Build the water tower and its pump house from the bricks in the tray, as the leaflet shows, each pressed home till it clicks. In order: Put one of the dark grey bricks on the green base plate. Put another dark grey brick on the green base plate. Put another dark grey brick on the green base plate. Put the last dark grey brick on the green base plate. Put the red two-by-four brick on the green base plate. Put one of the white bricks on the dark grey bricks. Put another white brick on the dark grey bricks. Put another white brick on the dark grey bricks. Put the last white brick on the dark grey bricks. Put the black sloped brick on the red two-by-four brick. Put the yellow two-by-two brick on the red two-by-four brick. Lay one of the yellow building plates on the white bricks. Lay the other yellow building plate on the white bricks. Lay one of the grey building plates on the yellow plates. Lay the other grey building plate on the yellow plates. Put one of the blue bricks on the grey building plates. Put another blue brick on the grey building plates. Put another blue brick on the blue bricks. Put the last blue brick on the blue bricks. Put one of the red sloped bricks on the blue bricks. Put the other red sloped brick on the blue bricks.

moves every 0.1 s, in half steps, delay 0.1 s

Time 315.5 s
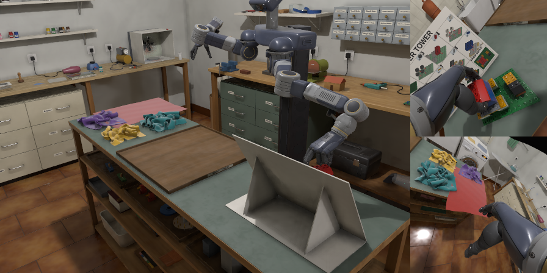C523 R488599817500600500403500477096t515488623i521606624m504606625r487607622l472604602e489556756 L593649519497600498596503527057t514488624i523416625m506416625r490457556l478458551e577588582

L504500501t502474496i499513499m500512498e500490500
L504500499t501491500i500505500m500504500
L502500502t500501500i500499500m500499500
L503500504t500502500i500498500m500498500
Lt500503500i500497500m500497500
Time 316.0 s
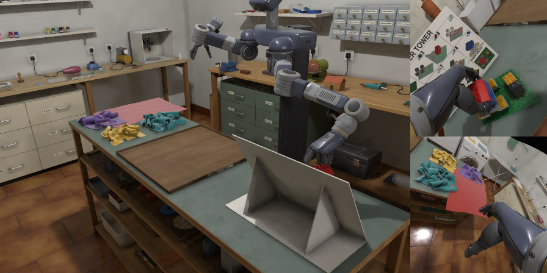C523 R488598816500600500403500477096t515488623i521606624m504606625r487607622l472604602e489555756 L593649519497600499596503527062t514491624i524414625m506414625r490457556l478458551e577587582

Lt500504500i500496500m500496500
Lt500507500i500494500m500494500r500502503l500502503
Lt500505500i500497500m500497500r500504505l500501503
Lt501502500i500499500m500499500r500501505l501502506
Li500501500m500502500r500501503l501501503
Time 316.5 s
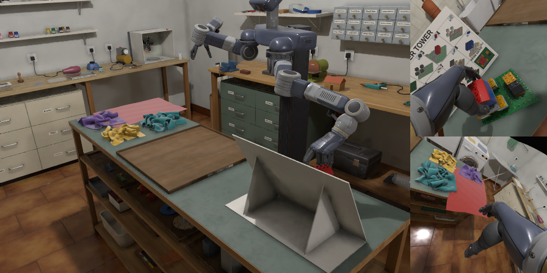C523 R488598816500600500403500477096t515488623i521606624m504606625r487607622l472604602e489555756 L593649519497600499596503527073t514497624i524409625m506409625r490460560l478459554e577587582

L502494502i500501500r500500502l501502503
L500476502m500501500r500500502l501501503
L498452502r500500502
L485426505r500500502l500500502
L469408506r500500502
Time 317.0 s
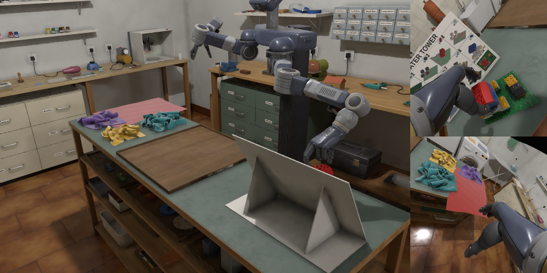C523 R489598815500600500403500477096t515488623i521606624m504606625r487607622l472604602e489555756 L592640519497600499596504527072t515497624i524410625m506410625r490460564l479461559e574582582

L452410507r500500502l500500501e455450510
L443426509e452454513
L449446508
L464464505
L484484503
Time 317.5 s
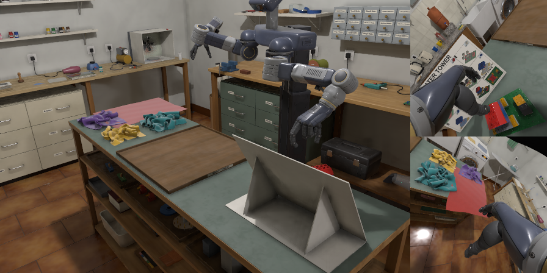C523 R488598816500600500403500477096t515488623i521606624m504606625r487607622l472604602e489555756 L579622521497600499596503527072t515497624i524410625m506410625r490460566l479461560e563572585

L496494503
hold
hold
hold
hold
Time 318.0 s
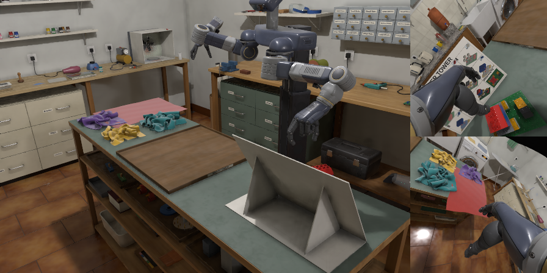C523 R489598816500600500403500477096t515488623i521606624m504606625r487607622l472604602e489555756 L578621521497600499596503527072t515497624i524410625m506410625r490460566l479461560e563572585

hold
hold
hold
hold
hold
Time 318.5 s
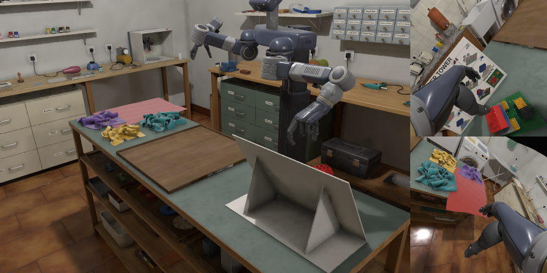C523 R488598816500600500403500477096t515488623i521606624m504606625r487607622l472604602e489555756 L578621521497600499596503527072t515497624i524410625m506410625r490460566l479461560e563572585

done
